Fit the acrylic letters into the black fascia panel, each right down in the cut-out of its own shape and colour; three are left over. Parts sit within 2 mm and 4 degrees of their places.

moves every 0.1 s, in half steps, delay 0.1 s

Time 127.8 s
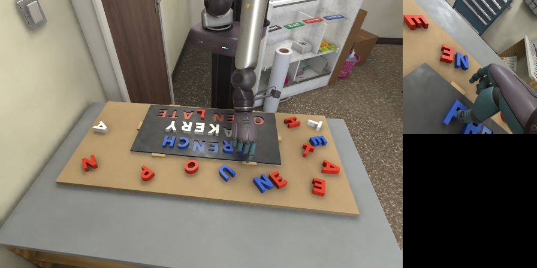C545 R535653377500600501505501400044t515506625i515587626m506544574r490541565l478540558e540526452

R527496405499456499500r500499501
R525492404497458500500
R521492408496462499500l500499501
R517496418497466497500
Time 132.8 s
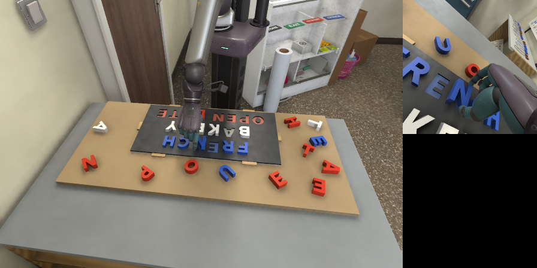C545 R491655393500600500488500401030t515515624i516575626m506545563r490542556l478542551e513523450

R499504504500500500500e501506496
hold
hold
hold
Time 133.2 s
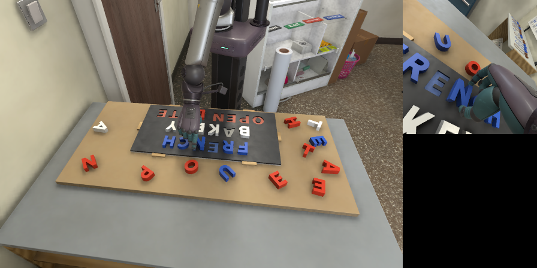C545 R491657394500600500487500401030t515515624i516575626m506545563r490542556l478542551e514525449

hold
R499502501500502500500
R497504503500504500500
R497508503
R499510501
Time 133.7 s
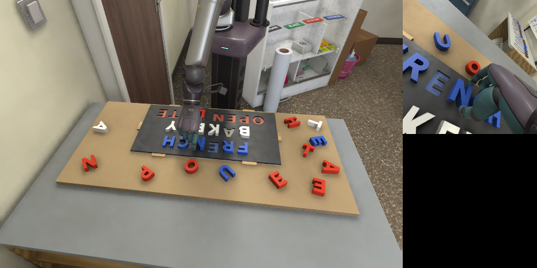C545 R490657394500600500486500401030t515515624i516575626m506545563r490542556l478542551e514525449

R500512503
R500510503
hold
hold
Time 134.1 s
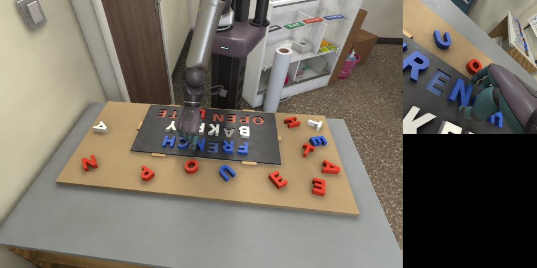C545 R490659394500600500485500401030t515515624i516575626m506545563r490542556l478542551e515527448

R499500501
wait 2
R500500503
Rt501510499i500490498r500501500
R500498503t500503500i500496500r500501500
Rt500499500i500501500r500499500
R500496503t500497500i501503500r500499500
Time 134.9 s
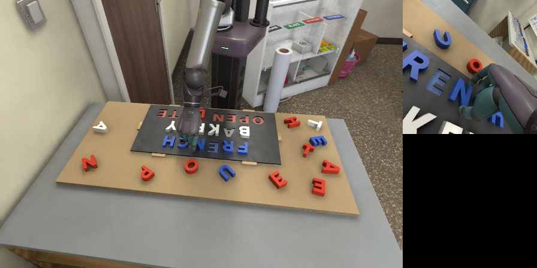C545 R490659394500600500485500401031t515515625i515576626m506545563r490543556l478542551e515527448

Rt500495500i500505500
R500494503t500492500i500510500m500499505r500499504l500498503
R500488503t500495500i499507500m500498507l500499503
R499474501t500498500m500499507r500499507l501498505
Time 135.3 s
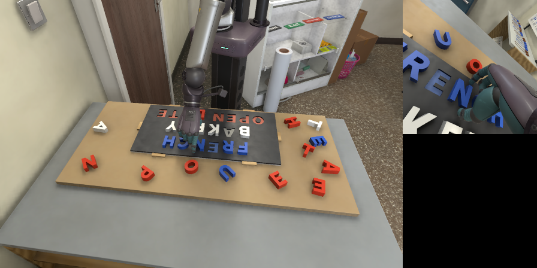C545 R491659394500600500485500401041t515508625i515584626m506544566r490541558l478541553e515527448

R497462500m500500506l501499503
R496458484r500500504
R494464463r500500502l500500502
R492476432499498499500m500500501r500500502
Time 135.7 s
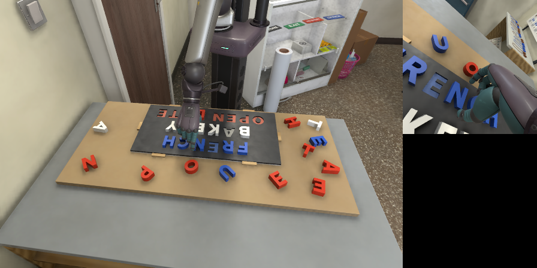C545 R490654393500600500485500401042t515507625i515586626m506543573r490540564l479540556e514523451

R487488408500496500500m500500501l500500502
R487500400
R487506405
R490512425499498499500l501500501
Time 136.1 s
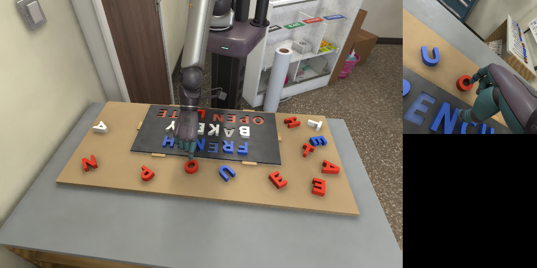C545 R489652379500600501487501401042t515507625i515586626m506543574r490540566l478540559e505524450

R492514446
R494512469
hold
hold
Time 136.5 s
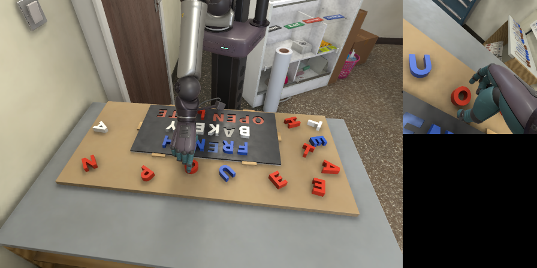C545 R488655370500600500488500401042t515507625i515586626m506543574r490540566l479540559e496531448

R500498500499500501500
hold
R500498503
hold
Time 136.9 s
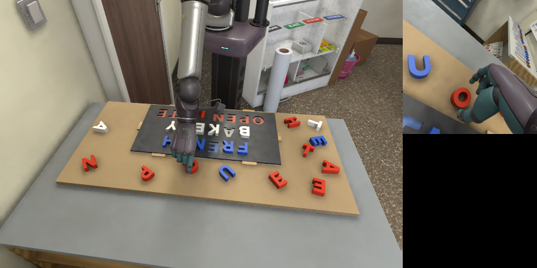C545 R488655370500600500488500401042t515507625i515586626m506543574r490540566l479540559e497531447

hold
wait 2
R500514503t500504500i500496500
R500526503
R500532503i500496500
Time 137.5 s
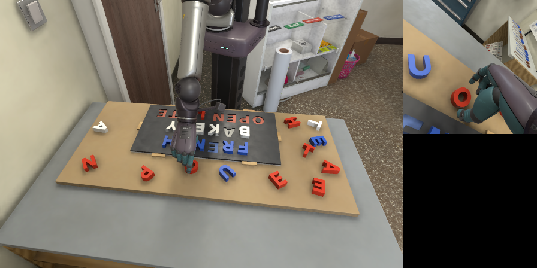C545 R488655370500600500488500401041t515508625i515585626m506543574r490540566l479540559e498531447

R500526503t500503500i500495500
R499516501t500503500i500495500
Rt500503500i500495500
Rt500504500i500494500
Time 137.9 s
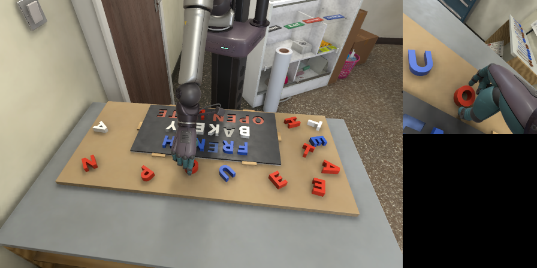C545 R488660370500600500488500401033t515513625i515578626m506543574r490540566l479540559e500534445

Rt500504500i500494500
Rt500504500i500497500
Rt501504499i501495499
Rt501509499i501490498m500500497r500500497l500500498
Rt501513498i501486497
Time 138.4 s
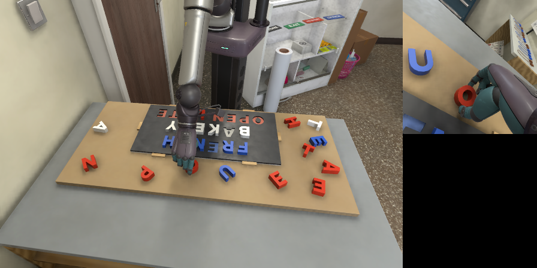C545 R488660370500600500488500401029t515515624i515574626m506543574r490540566l479540559e500535444

Rm500500497r500500497l500500497
Rt501515498i502487497m500500497r500500497
Rt501514498m500500497r500500497l501501498
Rm500500497r500500497l501501498
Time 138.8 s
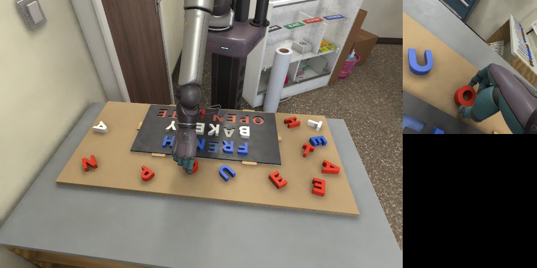C545 R488660370500600500488500401028t515516624i515573625m506543569r490540562l479540556e500535444

R499496504
Ri501487498m500500497r500501497l500500498
hold
Rm500500497r500501498l500500498
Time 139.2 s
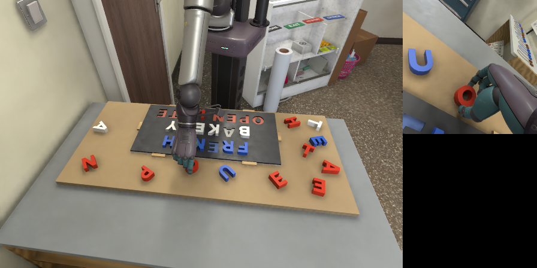C545 R488660370500600500488500401028t515516624i515573625m506543566r490541558l479541553e500535445

hold
Rm500501498r499501498l500501499
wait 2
R500476503
R503454506
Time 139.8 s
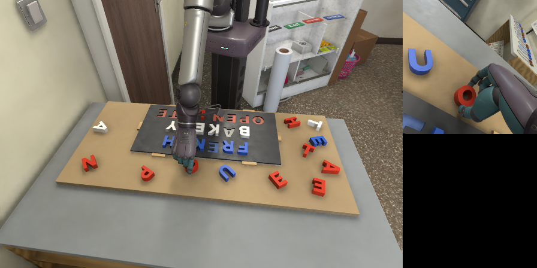C545 R488660370500600500488500401028t515516624i515573626m506544563r490542556l478541551e500534445

R517444517500494500500
R537452534500490500500
R566466558500482500500
R589478578500476500500e575452521
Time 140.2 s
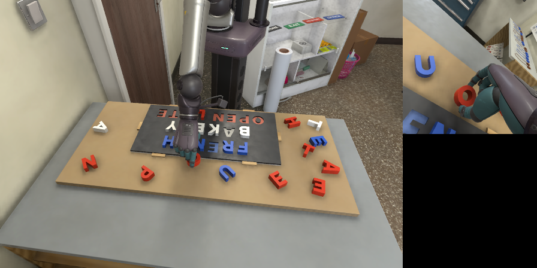C545 R491653372500600500491500400028t515516624i515573626m506544563r490542556l478541551e499529448

R605486593500472500500e592456521
R610492599500472500500e595462521
R612496600501472499500e589468524
R612498600501472499500
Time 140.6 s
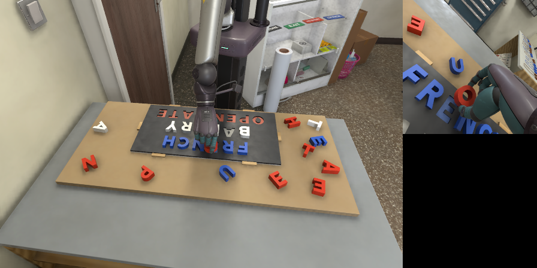C545 R509651388500600500507500400028t515516624i515573626m506544563r490542556l478541551e516520453

R610498599501470499500
R612498600500470500500
R612498600500470500500
R612498600500470500500
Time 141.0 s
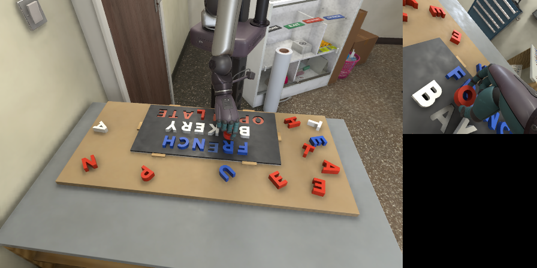C545 R525651401500600500521500402028t515516624i515573626m506544563r490542556l478541551e525517456

R607498596500472500500
R600500592500474500500e569490535
R591502582500476500500e564494533
R578504572501478499500e558498527
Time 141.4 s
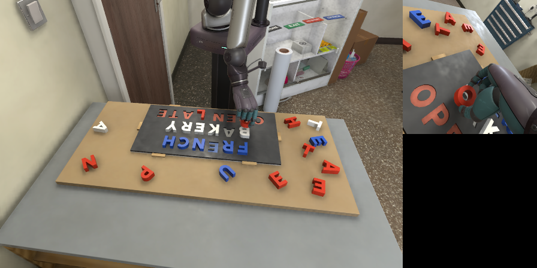C545 R542650416500600500536500407028t515516624i515573626m506544563r490542556l478541551e537514462

R564510561501482499500e548506517
R551514548501486499500e542512508
R538522535500490500500e535518499
R525524525e530522493
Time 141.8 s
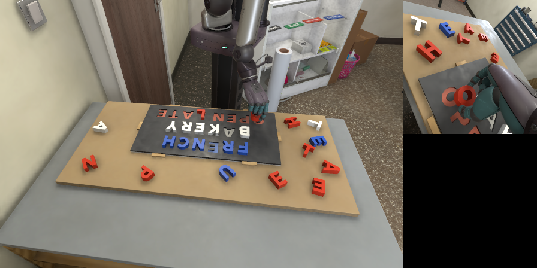C545 R552652425500600500545500410028t515516624i515573626m506544563r490542556l478541551e545515465

R514522517500496500500e521522490
R508516511
hold
R501504504
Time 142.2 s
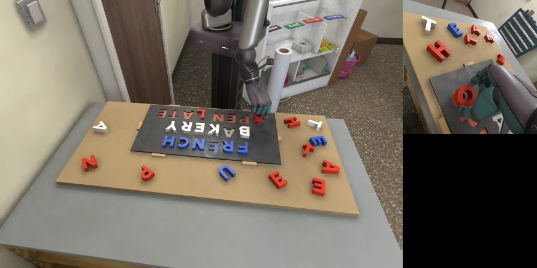C545 R555656428500600500547500412028t515516624i515573626m506544563r490542556l478541551e549518464

hold
hold
hold
R499502501
R499506501
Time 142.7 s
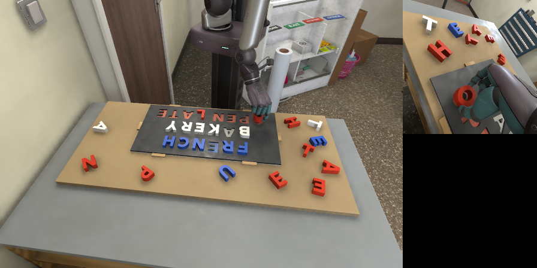C545 R555656428500600500547500412028t515516624i515573626m506544563r490542556l478541551e550519464

R500510500
R501512501
R500512503
R500510503
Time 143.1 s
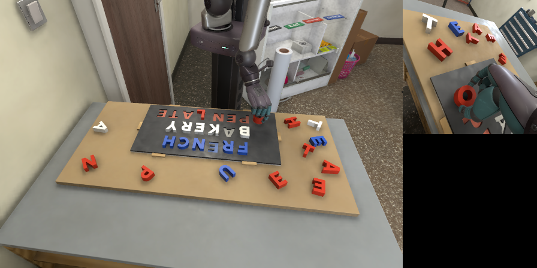C545 R555658428500600500547500412028t515516624i515573626m506544563r490542556l478541551e551520463

R499508501
hold
hold
hold
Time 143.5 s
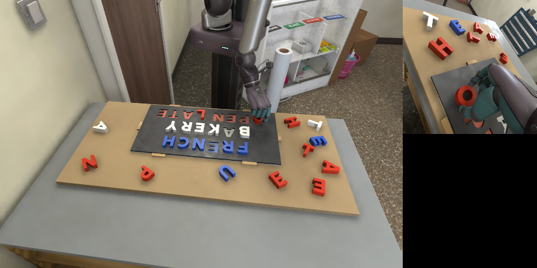C545 R555659428500600500547500412028t515516624i515573626m506544563r490542556l478541551e551522462

hold
R500496503t500507499i500493499
Rt500501500i500499500
R500494503t500498500i500502500
Rt500496500i500504500
R499494501t500494500i500508500m500499503r500499502l500499502
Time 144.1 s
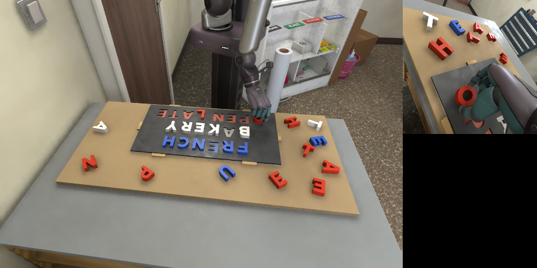C545 R555659428500600500547500412031t515514624i515575626m506544563r490542556l478541551e551521462

R499490501t500496500m500500506r501497503l500499504
R499476501t500499500m500499507r500499506l500499503
R500462500500498500500t500501500i500501500m500500506r500500504l501498503
R516460487500494500500m500500505r500499503l501498503
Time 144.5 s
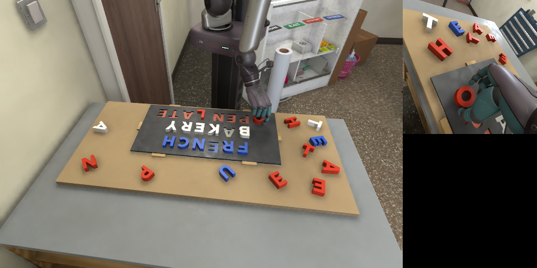C545 R555657427500600500547500412038t515510624i515583626m506543570r490540561l478540555e550518464

R534464469500486500500r500500502l501499503
R562476441499478499500m500500502r500500502
R583486417500470500500r500500502
R600494402500466500500r500500502l500500501
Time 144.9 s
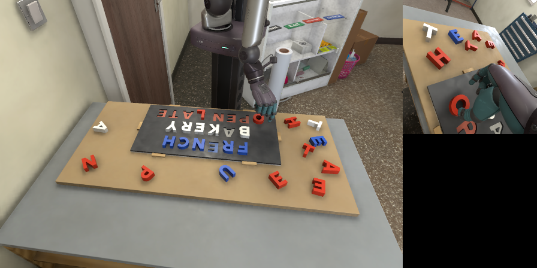C545 R559652424500600500552500414037t515511624i515583626m506544574r490540564l479539558e546515466

R606498397500464500500l500500501e452534443
R602498401499464499500e435546432
R596498407499466499500e405560419
R588500412499468499500e368586405
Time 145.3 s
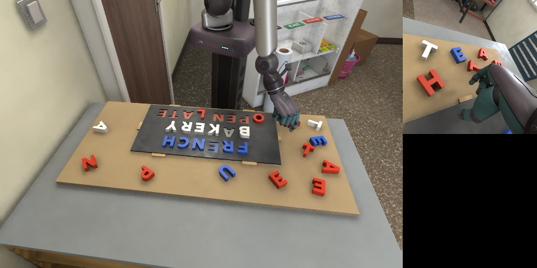C545 R578652406500600501569501428037t515511624i515583626m506543574r490540565l479539559e536522455

R579502418499472499500e346614400
R566502422496478499500e359632409
R551506438497482497500e395624432
R537506458e438596458
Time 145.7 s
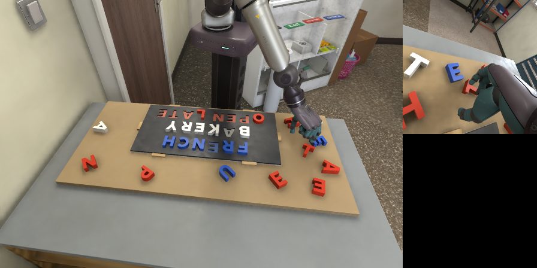C545 R589653395499600501579501438037t515511624i515583626m506543574r490540565l479539559e518535443

R521506479499492499500e469558477
R510502493e487528490
Re496510496
hold
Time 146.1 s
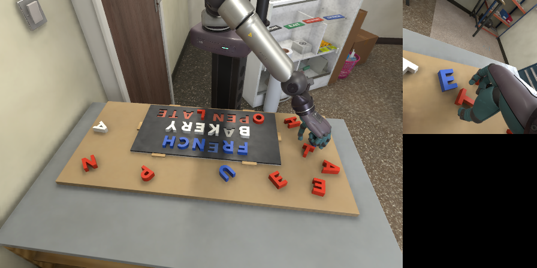C545 R594655389500600500582500443037t515511624i515583626m506543574r490540565l479539559e510546438

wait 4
R501498504
hold
hold
hold
